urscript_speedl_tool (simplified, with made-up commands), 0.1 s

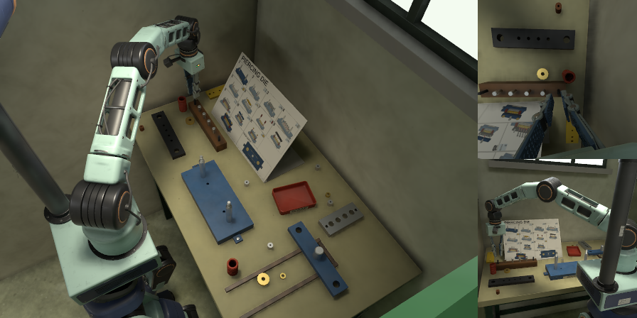R -160 986 1066, 0 100 0, -69 0 73, 20. Base. Camera 1099, 1 80 60, 100 -2 0

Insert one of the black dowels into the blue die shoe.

speedl(in_tool([-0.001, 0.009, 0.062, 0.00, 0.00, 0.00]), a=5)
rq_move(218)
set_base([0.000, 0.000, 0.00])
